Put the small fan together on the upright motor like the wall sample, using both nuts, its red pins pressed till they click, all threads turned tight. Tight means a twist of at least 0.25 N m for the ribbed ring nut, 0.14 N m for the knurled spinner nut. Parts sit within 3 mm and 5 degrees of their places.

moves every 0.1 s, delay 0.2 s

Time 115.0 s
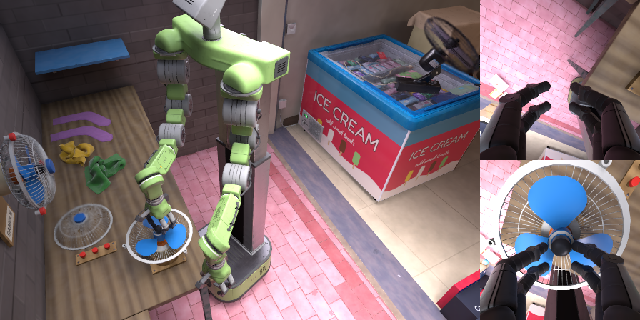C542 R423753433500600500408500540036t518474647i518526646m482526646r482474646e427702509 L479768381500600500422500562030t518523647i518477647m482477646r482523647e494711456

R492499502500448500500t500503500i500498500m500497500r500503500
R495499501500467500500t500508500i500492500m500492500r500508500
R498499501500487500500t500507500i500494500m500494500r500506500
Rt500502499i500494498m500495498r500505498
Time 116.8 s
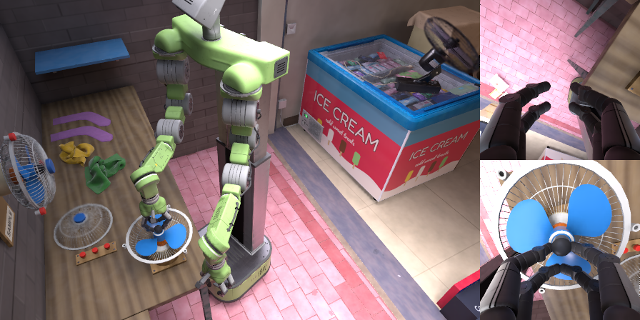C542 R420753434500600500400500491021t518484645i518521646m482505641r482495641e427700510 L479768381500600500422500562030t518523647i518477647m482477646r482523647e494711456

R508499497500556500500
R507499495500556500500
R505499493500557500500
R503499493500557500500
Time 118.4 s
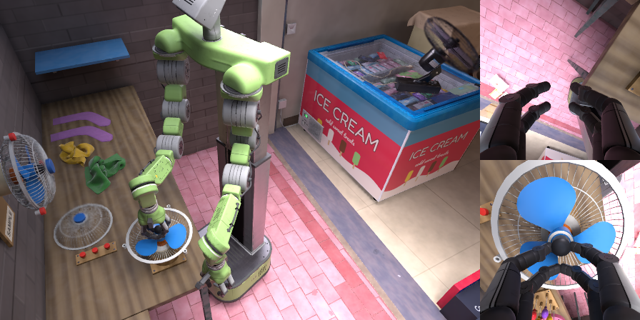C542 R419753423500600500600500494021t518484645i518520646m482505641r482495641e426711499 L479768381500600501422500562030t518523647i518477647m482477646r482523647e494711457

R493499511501557500500
R495499512500557500500
R497499513500556500500
R499499514501556499500
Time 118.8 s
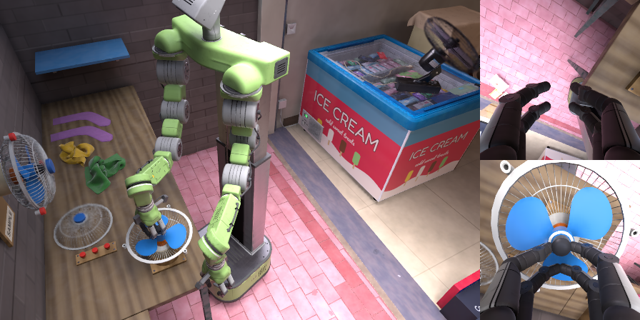C542 R416753426500600500563500422021t518484645i518521646m482505641r482495641e424714500 L479768381500600501422500562030t518523647i518477647m482477646r482523647e494711457

R501500513501556499500
R503500513501556500500
R505499512500556500500
R507499510500553500500t500521490i501464482m500479488r500521488
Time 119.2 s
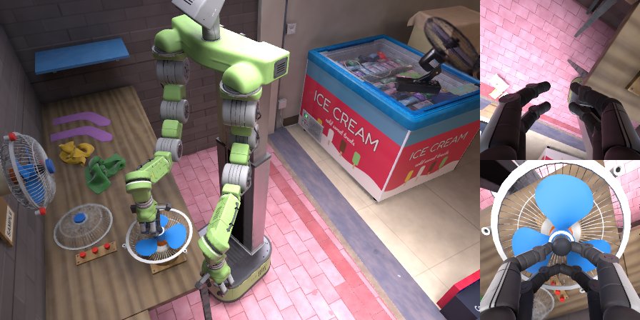C542 R415753430500600500486500401021t519485645i518521647m482505641r482495641e424718502 L479768381500600500422500562030t518523647i518477647m482477646r482523647e494711457

R505499507500533499500t500507497i500487496m500492496r500508496
R503499504501512499500t500499500i500500501m500501500r500499500
Rt500499500i500501500
Rt500498500i500501500m500501500r500499500e501488504
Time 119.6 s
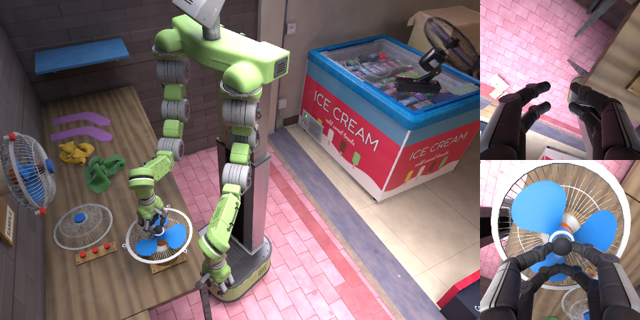C542 R417753432500600500440500420024t519483645i518523647m482506642r482494642e425719504 L479768381500600500422500562030t518523647i518477647m482477646r482523647e494711457

Rt500498500i500501499m500501500r500499500
Rt500494500i500503499m500508501r500492501
Rt500494501i500504499m500514503r500486503
Rt500495501i500504499m500514503r500485503e501491504
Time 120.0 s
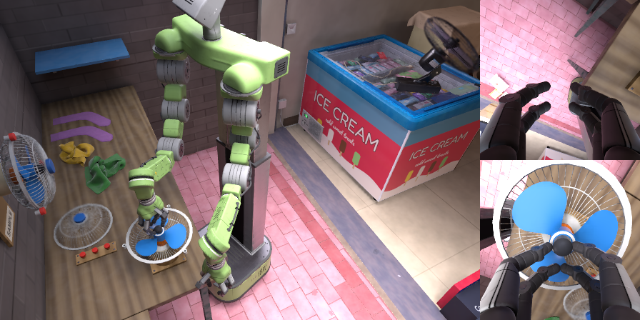C542 R417753432500600501440501420032t519479645i518527647m482511643r482489643e425718504 L479768381500600500422500562030t518523647i518477647m482477646r482523647e494711457

Rt500497501i500501500m500511503r500489503e501491504
R500499501499497500500i500498500m500507502r500493502
R498499498499478500500
R496499496500457500500t500499500
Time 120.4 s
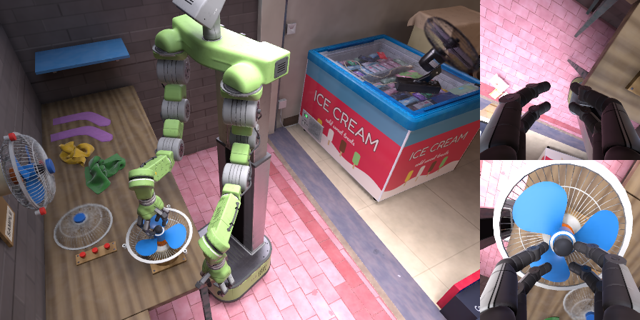C542 R417753432500600500441501419038t519475646i518528646m482524646r482476646e425718504 L479768381500600500422500562030t518523647i518477647m482477646r482523647e494711456

R496499494500446500500
R498499493500445500500i500499500m500501500
R500499492500444500500
R501499493499444500500
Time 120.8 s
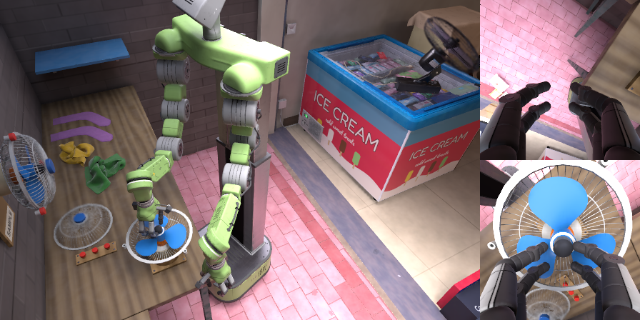C542 R416754429500600501507501400037t519474646i518527646m482525646r482475646e424716502 L479768381500600500422500562030t518523647i518477647m482477646r482523647e494711456

R503499494499444500500
R505499495500445500500
R507499495500445500500
R507499496500444500500
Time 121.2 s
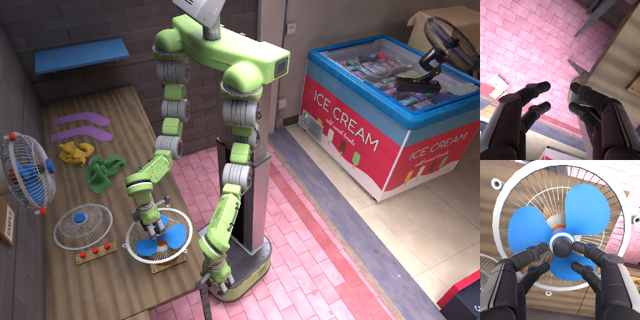C542 R417753425500600501583501445037t519474646i518526646m482526646r482475646e425712499 L479768381500600500422500562030t518523647i518477647m482477646r482523647e494711457

R508499498499444500500
R509499500499445500500
R509499502500444500500
R508499504500444500500
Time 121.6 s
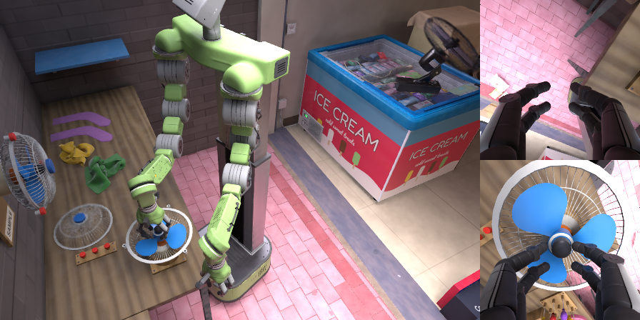C542 R421753424500600500597500523036t519474646i518526646m482526647r482475646e426709499 L479768381500600500422500562030t518523647i518477647m482477646r482523647e494711456

R508499505500444500500
R507499507500445500500
R506499508500445500500
R505500508500448500500t500503500i500498500m500497500r500503500
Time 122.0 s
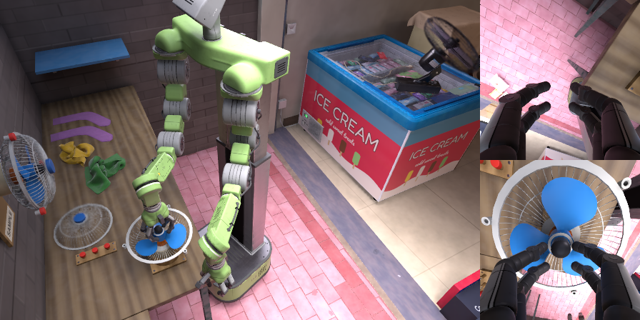C542 R424753426500600500551500586036t519474646i518526646m482526647r482475646e428707501 L479768381500600500422500562030t518523647i518477647m482477646r482523647e494711456

R503500506500466500500t500508500i500492500m500492500r500508500
Rt500512500i500488500m500488500r500512500
Rt500511500i500488500m500489500r500511500
Rt500504498i500492497m500493497r500507497
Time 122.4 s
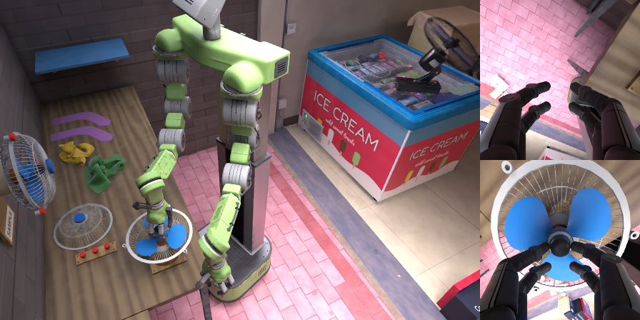C542 R425753428499600500512500599025t519480647i518522647m482520647r482481647e428706503 L479768381500600500422500562030t518523647i518477647m482477646r482523647e494711456

Rt500515491i500475487m500480489r500520489
Rt500526484i500460476m500469479r500531479
Rt500529484i500459475m500471481r500529481
Rt500530484i500458475m500474483r500526483
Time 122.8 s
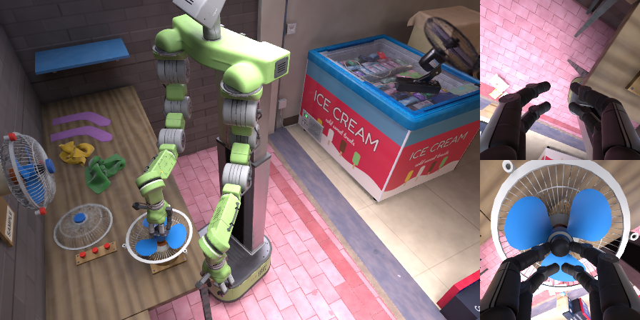C542 R425754428500600500513500599022t519482646i518520646m482506641r482495641e428706503 L479768381500600500422500562030t518523647i518477647m482477646r482523647e494711456

Rt500530485m500474484r500526484
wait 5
R500497502
hold
hold
R498497498500523500500
R496497495500547500500
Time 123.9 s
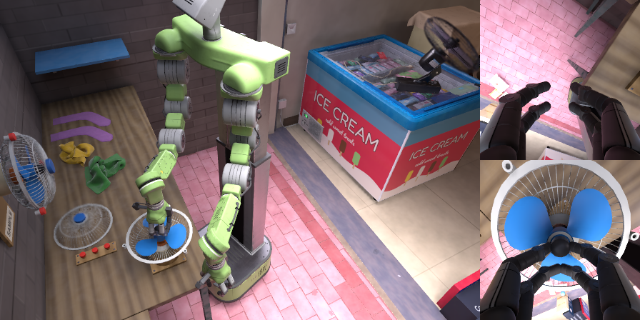C542 R425754427500600500513500599021t518483646i518520646m482505641r482495641e428706503 L479768381500600501422500562030t518523647i518477647m482477646r482523647e494711457

R493497494500557500500
R492497496500558501500
R491497498500559501500
R490497500500559501500
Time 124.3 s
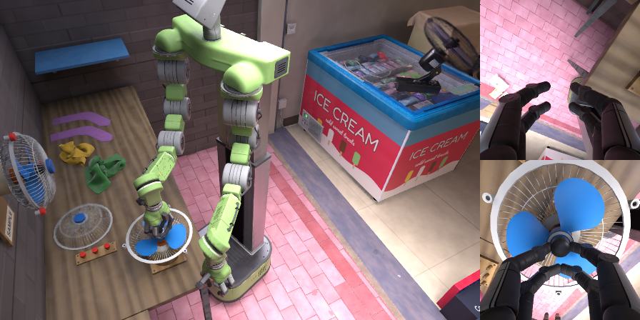C542 R423754425500600500569499573021t518483646i518520646m482505641r482495641e427708500 L479768381500600500422500562030t518523647i518477647m482477646r482523647e494711457

R489497502500559500500
R489497504500559500500
R490497507500559501500
R491497508500559501500t500528485i500456474r500526483
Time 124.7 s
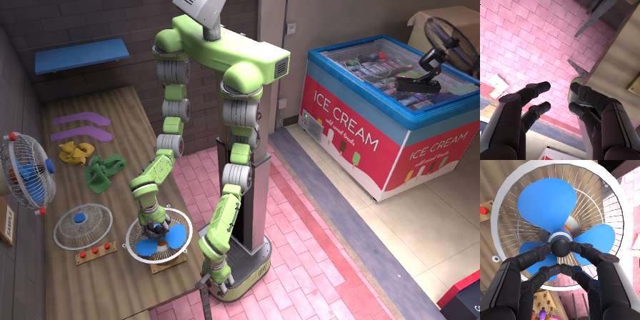C542 R419754424500600500599500486021t518483646i518521646m482505641r482495641e425711499 L479768381500600501422500562030t518523647i518477647m482477646r482523647e494711457

R493498510500559500500
R495498512501559500500
R496498512501559500500
R498498512501554500500e499503504
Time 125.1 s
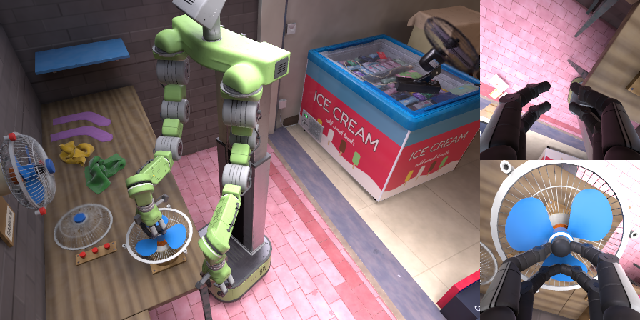C542 R416754426500600500563500422022t517484646i518521646m482505641r482495641e424714500 L479768381500600501422500562030t518523647i518477647m482477646r482523647e494711457

R499498509500535500500e499500503
R502498506500515499500t503527485i499455472e500499500
Re500499498
hold
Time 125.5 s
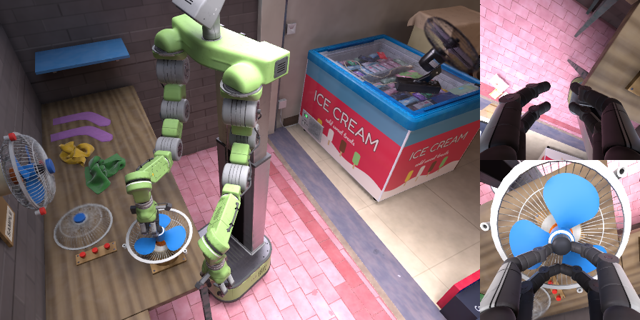C542 R414754429500600500507500400020t516485645i518521647m482505641r482495641e424716502 L479768381500600501422500562030t518523647i518477647m482477646r482523647e494711457

Rt501520490i499464482m500480488r500520488
Rt500507497i500487496m500493497r500507497
Rt500499500i500501500m500500501r500500501
Ri500501500m500501500r500499500
Rt501499500i500501500m500501500r500499500
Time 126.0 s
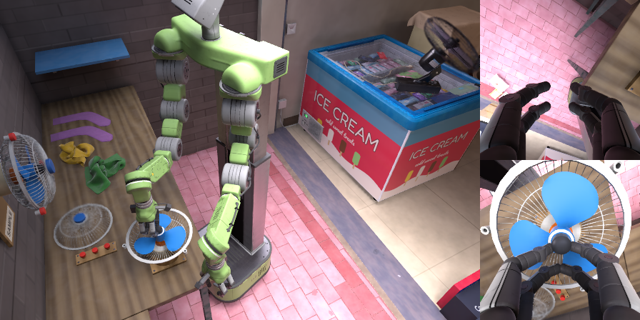C542 R415753429499600500505500400023t516483646i518522647m482506642r482494642e424716502 L479768381500600501422500562030t518523647i518477647m482477646r482523647e494711457

Rt500499499i500500499m500502499r500498499
Rt500494500i500503499m500508501r500492501
Rt501492500i500504499m500513503r500486503
Rt501494501i500505500m500514504r500486504
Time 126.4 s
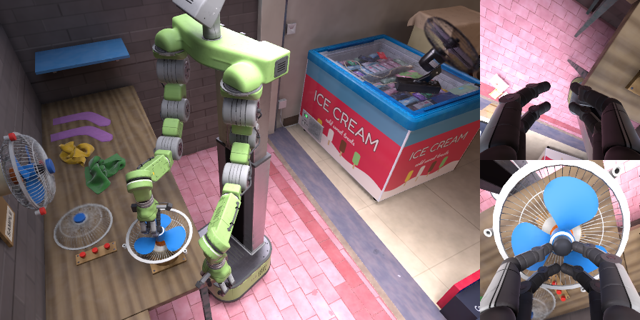C542 R416753429500600500505500400028t517482645i518525647m482508642r482492642e424715502 L479768381500600500422500562030t518523647i518477647m482477646r482523647e494711457

Ri500501500m500511503r500489503
Ri500498500r500493502
Ri500497500m500504501
hold
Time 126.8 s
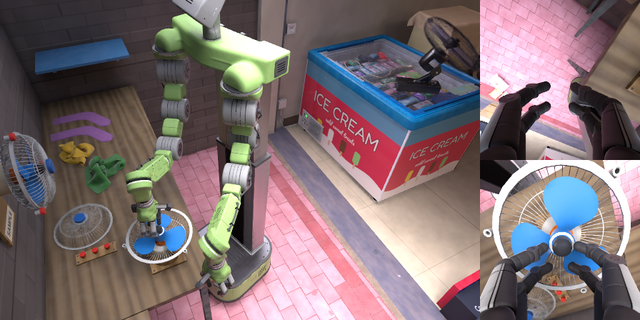C542 R416753429500600500505500400038t518475646i518529647m482523646r482477646e424716502 L479768381500600500422500562030t518523647i518477647m482477646r482523647e494711457

hold
Rr500499500
hold
R500500502
hold
R500500502
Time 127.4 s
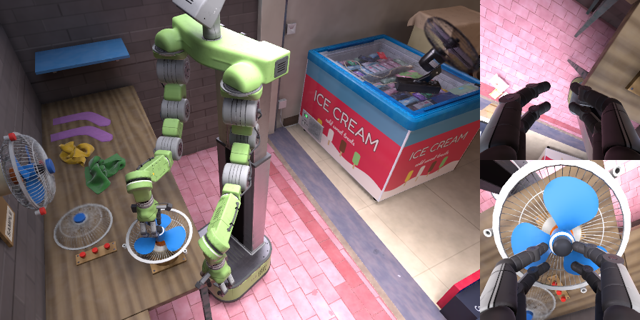C542 R415753429500600500505500400036t518474646i518526647m482526646r482474647e424716502 L479768381500600500422500562030t518523647i518477647m482477646r482523647e494711457

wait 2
R500486502
R497475504t501497500i500502500m500503500r500497500
R483478513t501491500i500508500m500508500r500492500
R467489524501501500500m500508500
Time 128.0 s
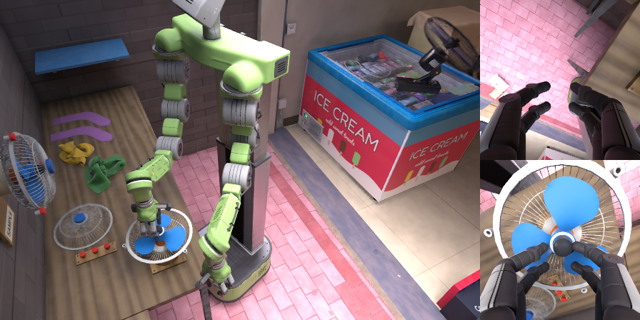C542 R415750429500600500505500400036t518474646i518527647m482526646r482474647e424713502 L479768381500600501422500562030t518523647i518477647m482477646r482523647e494711457

R455500531t500495500i500505500
R450507533500501500500
R448513533500502500500
R449515531
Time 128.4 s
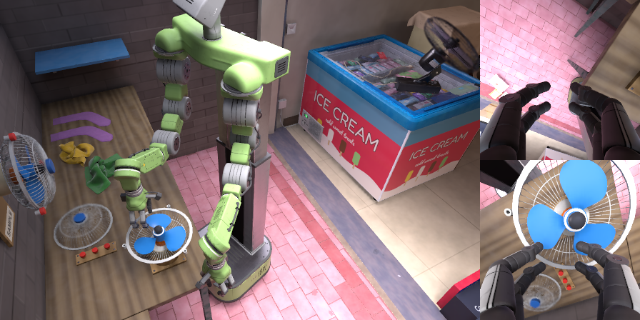C542 R398747440500600500504500400051t519466646i518534647m482534646r482467647e418712510 L479768381500600500422500562030t518523647i518477647m482477646r482523647e494711457

R449517529
R449518528
R449520528500501501500
R449522527
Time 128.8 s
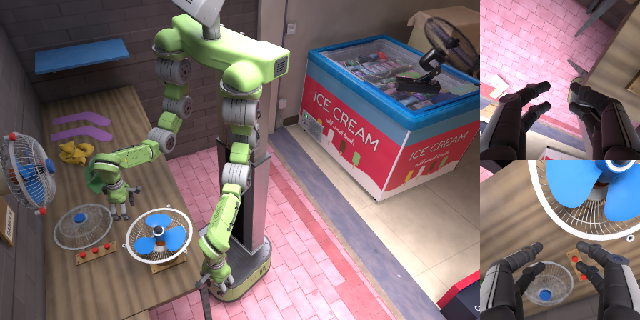C542 R379754451501600500503500400051t519466646i518534647m482534646r482466647e411717516 L479768381500600500422500562030t518523647i518477647m482477646r482523647e494711456

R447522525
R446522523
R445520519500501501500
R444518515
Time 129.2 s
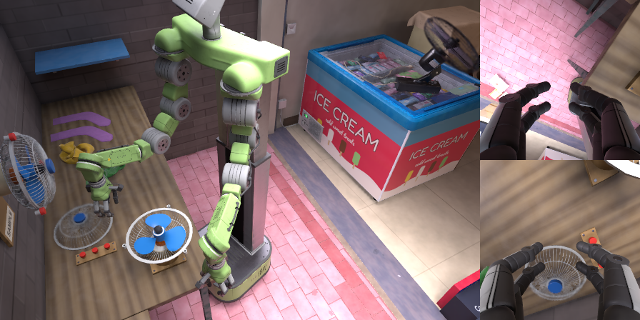C542 R354764462501600500502500400051t519466646i518534647m482534646r482466647e402720519 L479767381500600500422500562030t518523647i518477647m482477646r482523647e494711456

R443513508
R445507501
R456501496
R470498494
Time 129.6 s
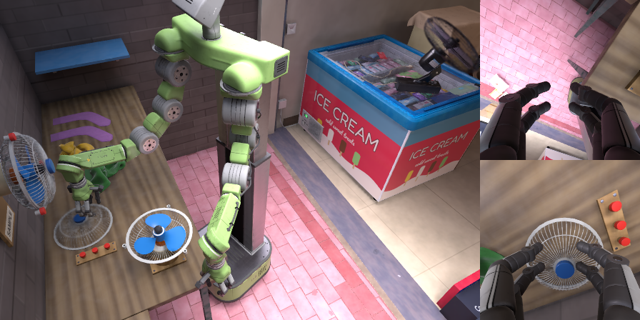C542 R333770466501600501501501400051t519466646i518534647m482534646r482466647e388714515 L479767381500600500422500562030t518523647i518477647m482477646r482523647e494711457

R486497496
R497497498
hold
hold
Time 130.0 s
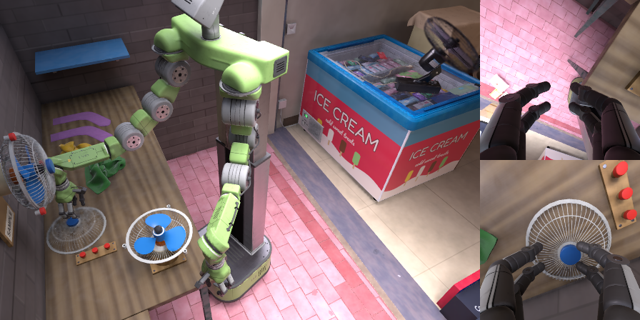C542 R321770464501600501501501400051t519466646i518534647m482534646r482466647e382708512 L479768381500600500422500562030t518523647i518477647m482477646r482523647e494711457

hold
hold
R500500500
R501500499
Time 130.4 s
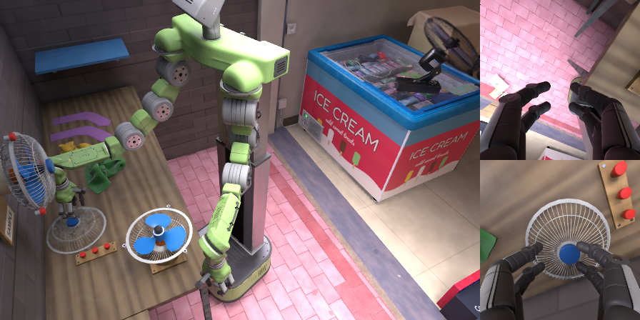C542 R321770464500600500501500400051t519466646i518534647m482534646r482466647e382708512 L479768381500600500422500562030t518523647i518477647m482477646r482523647e494711457

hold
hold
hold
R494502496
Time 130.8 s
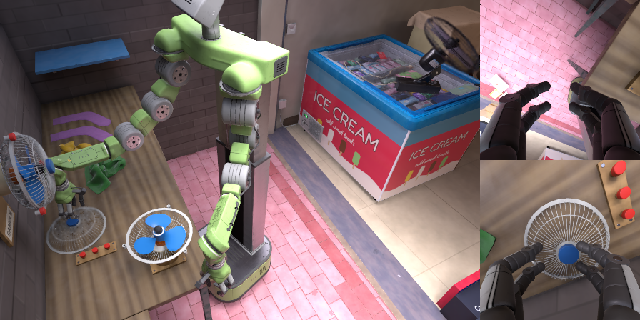C542 R322770463500600500501500400051t519466646i518534647m482534646r482466647e382708512 L479768381500600500422500562030t518523647i518477647m482477646r482523647e494711457

R488505491
R486505490
R488505491
R493502495
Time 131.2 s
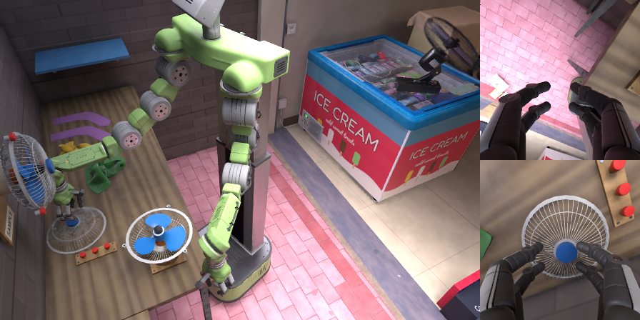C542 R318772460500600501501501400051t519466646i518534647m482534646r482466647e377702508 L479767381500600500422500562030t518523647i518477647m482477646r482523647e494711457

hold
hold
hold
hold
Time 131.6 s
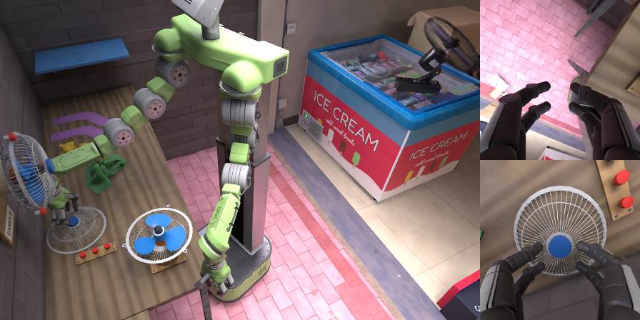C542 R316773458500600500501500400051t519466646i518534647m482534646r482466647e375699506 L479768381500600500422500562030t518523647i518477647m482477646r482523647e494711457

hold
hold
R501499502
hold
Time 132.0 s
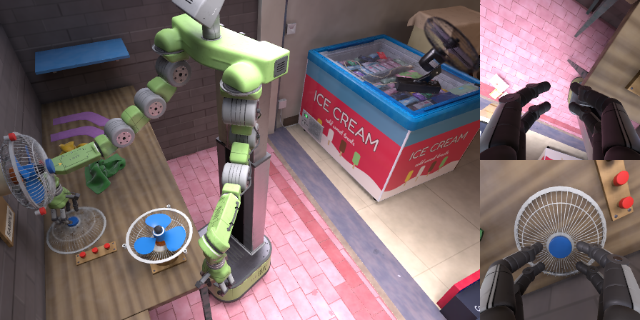C542 R316773458500600500501500400051t519466646i518534647m482534646r482466647e375699506 L479768381500600500422500562030t518523647i518477647m482477646r482523647e494711457

hold
hold
R501509501
R501519501
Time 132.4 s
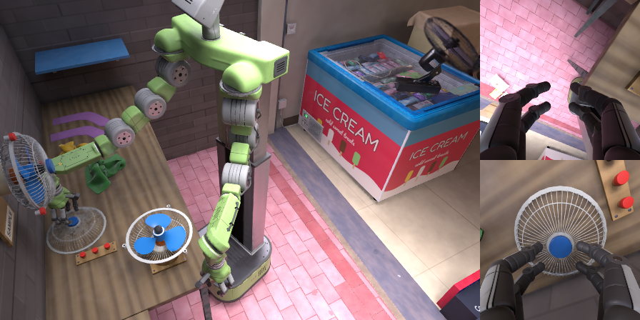C542 R316773459500600500501500400051t519466646i518534647m482534646r482466647e376699506 L479767381500600500422500562030t518523647i518477647m482477646r482523647e494711457

R501522501
R501519501
R501511501
hold
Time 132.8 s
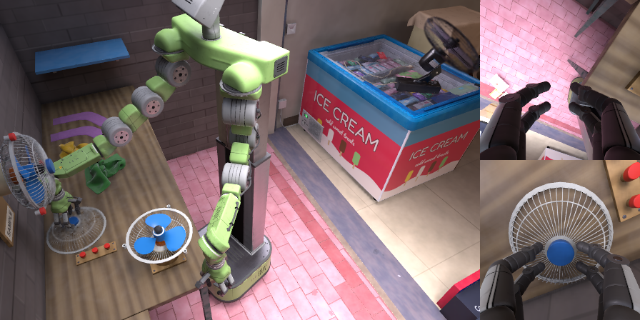C542 R316782458500600501501501400051t519466646i518534647m482534646r482466647e373695504 L479768381500600500422500562030t518523647i518477647m482477646r482523647e494711457

hold
R502499503t500503500i500497500m500497500r500503500
Rt500508500i500492500m500492500r500508500
Rt500512500i500488500m500488500r500512500
